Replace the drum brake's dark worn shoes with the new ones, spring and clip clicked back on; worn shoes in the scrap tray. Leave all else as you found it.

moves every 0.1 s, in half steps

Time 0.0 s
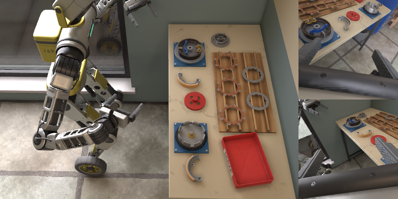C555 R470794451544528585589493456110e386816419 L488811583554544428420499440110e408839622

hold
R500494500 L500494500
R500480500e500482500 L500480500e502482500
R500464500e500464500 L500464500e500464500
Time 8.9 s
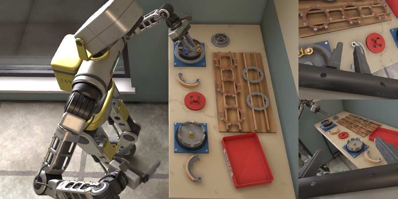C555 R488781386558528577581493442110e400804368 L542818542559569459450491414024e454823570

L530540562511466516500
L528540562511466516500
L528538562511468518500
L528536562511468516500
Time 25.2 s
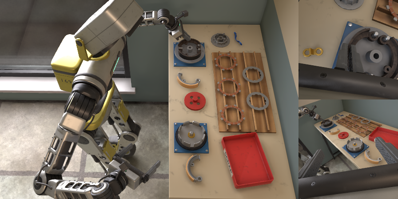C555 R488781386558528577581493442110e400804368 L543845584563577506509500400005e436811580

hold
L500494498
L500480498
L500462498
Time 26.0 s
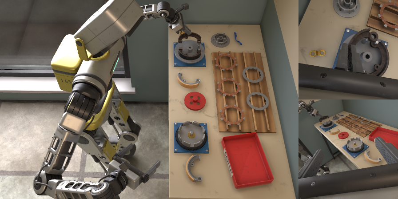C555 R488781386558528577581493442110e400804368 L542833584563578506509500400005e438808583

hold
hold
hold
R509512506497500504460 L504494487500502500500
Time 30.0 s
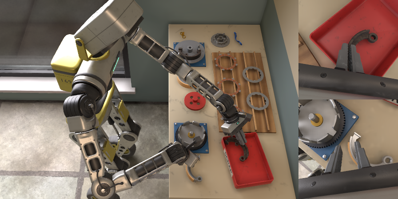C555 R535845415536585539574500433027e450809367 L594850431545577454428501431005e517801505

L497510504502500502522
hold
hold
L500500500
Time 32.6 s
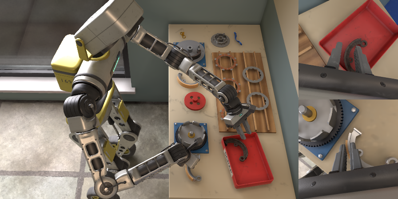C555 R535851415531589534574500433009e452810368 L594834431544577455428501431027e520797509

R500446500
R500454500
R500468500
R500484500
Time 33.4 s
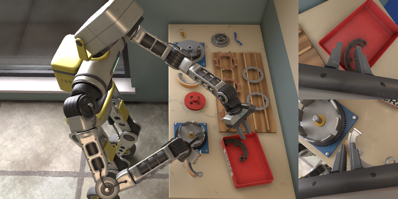C555 R535840415531588535574500433009e454806366 L594834431544577454428500431027e520798510

R493462529511492482500 L469486527487496518500e491528537
R489452539514490476500 L462482532482496521500
R488452545517486473500 L455478539479494525500
R487456549519486473500 L452476542477494528500
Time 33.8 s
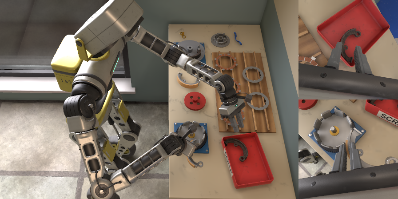C555 R533830423542578547579494439009e449807365 L585830438533577445432479430027e518805519

R487462549519486473500 L450474542477494528500
R487464549519486471500 L450474542477494528500
R485466548519486471500e470520511 L450474542477494528500
R485466548519486471500 L450474542474494530500
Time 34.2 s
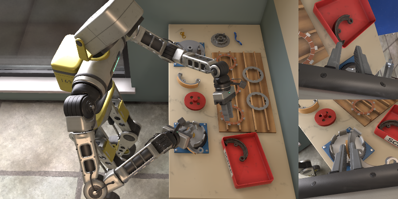C555 R530822433551560561583485446009e442810366 L574824448521572433442454433027e514811530

R485466548517486471500 L450474540474494530500
R485464548517486471500 L452474540477496528500e468528533
R484466546519486473500 L452472542477496528500
R484466546519484473500 L452472542477494528500
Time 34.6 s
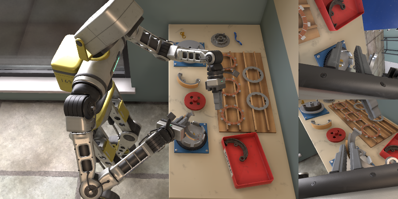C555 R527816443555542572584475451009e437814369 L565819456511563423455434440027e507817539

R484466548519484471500 L452472542477494528500
R482464548519486471500 L452472542475494528500
R480466545519486471500 L452472542475494528500
R482466546517486471500 L452470542477496528500
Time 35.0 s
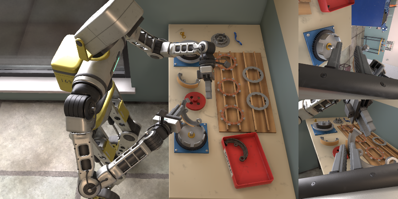C555 R523807454552516584582463457009e434819373 L553812466502547412476415454027e498822546

R482466546517486471500 L452470542477496528500e454520520
R480466545517486473500 L454470543477494528500
R480464545519486471500 L454470543475494528500
R480466545519486471500 L454470543475494528500
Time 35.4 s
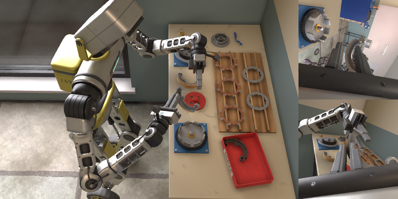C555 R519800464544494590577451459009e434825382 L543805476498531405497405469027e487826551

R480466543517486471500 L454472543477496528500
R479466541517486473500 L455472539477496528500
R482470535517488474500 L454474520480496523500e447516499
R485476530514490480500 L455480500485496518500e453516490
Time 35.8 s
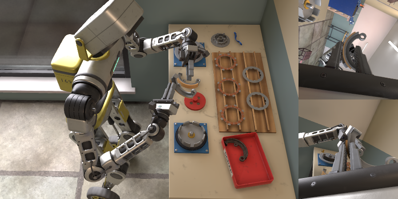C555 R515793472532474591570442459009e435831395 L533799483497514401518403486027e475829554

R488482522509492485500 L466488486492498511500e470510489
R491488515506494489500 L479494480
R495494507 L490500486
hold
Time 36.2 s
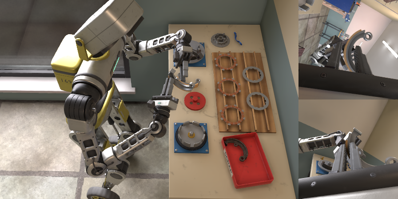C555 R513790476526467591567438459009e436832400 L528797480498510401522403489027e471831552

L500500500
R500500500500500498500
hold
hold
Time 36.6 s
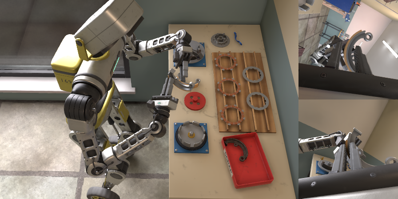C555 R513790476525467591567438459009e436833400 L528798480498510401522403489027e471831552

L497500491500500498500
L493500484
L488498478500500498500
L486498475500500498500
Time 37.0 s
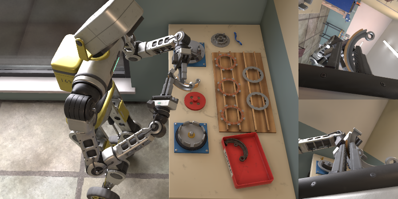C555 R513790476526467591567438459009e436833400 L526797477498510401521403489027e470831551

L487500480
L490500486
hold
hold
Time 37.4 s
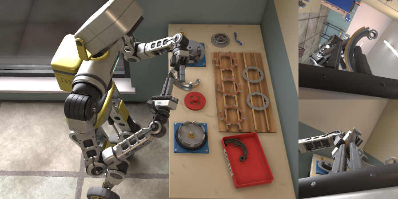C555 R513790476526467591567438459009e436833400 L524797474498510401521403489027e470832550

hold
L500500500500500500473
hold
hold
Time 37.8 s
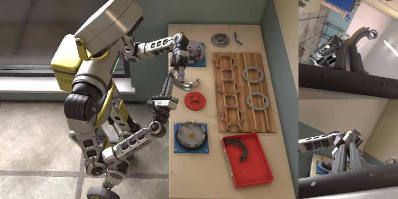C555 R513790476526467591567438459009e436833400 L524797474498511401521403489009e470832550

hold
hold
hold
R500500500500500500518
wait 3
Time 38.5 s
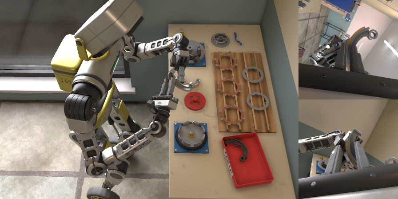C555 R513790476526467591567438459027e436833400 L524797474498511401521403489009e470832550

R497500495 L505500507
R488500486 L513500520
R481500470 L519506542507498497500
R473498457 L521516567520496491500e507484542
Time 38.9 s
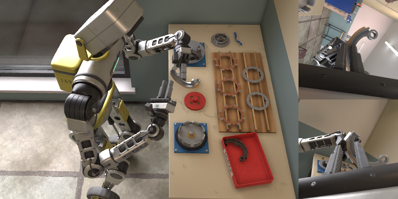C555 R510790471526467591567438459027e433832398 L527799480499515401519403485009e471831552

R471498458 L518526580528494489500
R479498470 L514528582531494487500
R489500484 L512530581533494485500
L512530581535494484500
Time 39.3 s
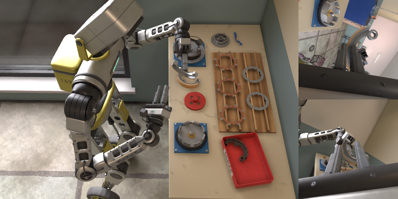C555 R506790465526467591567438459027e427831394 L531805498506538408510408463009e470825565

L512528581535494486500e490474545
L514528582533494485500
L514528582533494485500
L512528583533492485500
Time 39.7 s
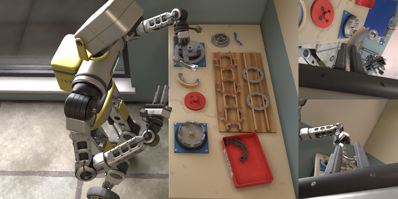C555 R506790466526467591567438459027e427831394 L534811516516558420503419441009e467820574

L512528583533492485500
L514528584535494486500
L514526584535494486500
L514526584533494485500
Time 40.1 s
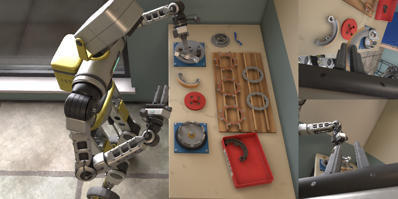C555 R506790466526467591567438459027e427831394 L536816532525573436499434425009e462815580

L513526586533494485500e478490512
L513524586535492486500
L513522586535492486500
L513522586533494485500
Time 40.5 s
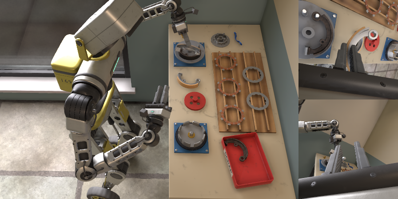C555 R506790466526467591567438459027e427831394 L539822553538584460497459409009e457812583

L513524586533494485500
L513526586533492485500
L513526586535492486500
L513526586535494486500
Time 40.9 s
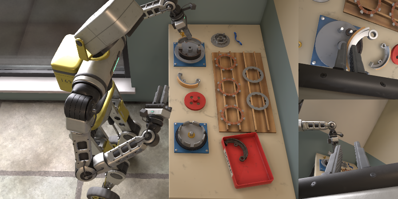C555 R506790466526467591567438459027e427831394 L542828572548586484498483401009e451811584

L511532579531494487500
L509538566526494488500
L506536546518496491500
L502532521
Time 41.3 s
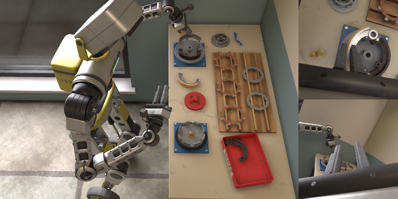C555 R506790466526467591567438459027e427831394 L544836584555584500501500400008e445812582

L499522504
L500510498500500500500
L500500498
hold
hold
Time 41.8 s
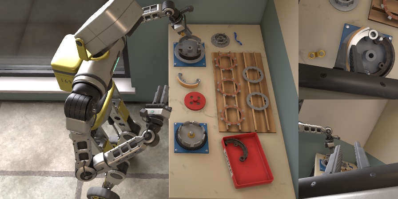C555 R506790466526467591567438459027e427831394 L544838584555584500501500400008e445812581

hold
hold
L500498500
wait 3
L500504500
L498510500500498498500
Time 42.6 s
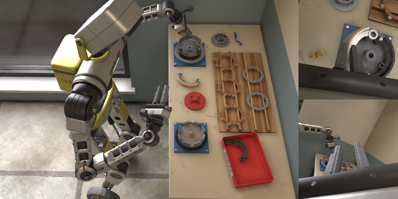C555 R506790466526467591567438459027e427831394 L544838584555584500501500400008e445812581

L498516500
L498518498
L500520500
L500518500
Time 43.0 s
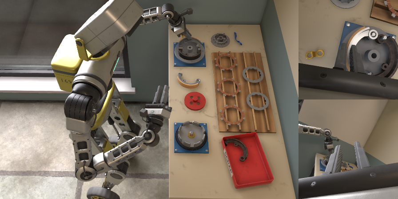C555 R506790466526467591567438459027e427831394 L544842584555583501501500400008e443814580

L500516500
L500514500
hold
L500502500500500500511
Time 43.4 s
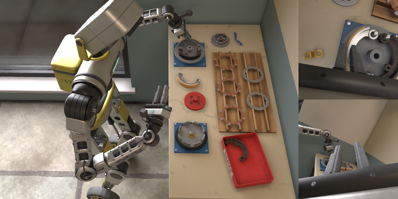C555 R506790466526467591567438459027e427831394 L544845584555583501501500400011e443814579

hold
hold
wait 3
L500486500
L499472496
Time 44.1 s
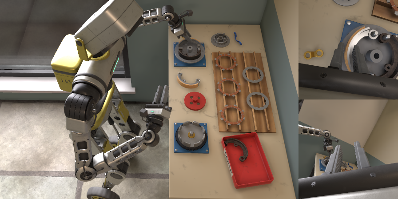C555 R506790466526467591567438459027e427831394 L544845584555583501501500400020e443814579

L499456484499500504500
L500446465499498508500
L502450441500496512500
L502468419499496516507
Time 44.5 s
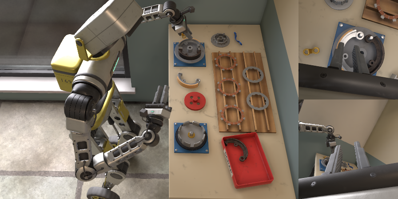C555 R506790466526467591567438459027e427831394 L544834577551586501503500400020e448811583

L503492411499496518500
L501510413499496518500e562500503
L501520425499498516500
L500522439498498512500
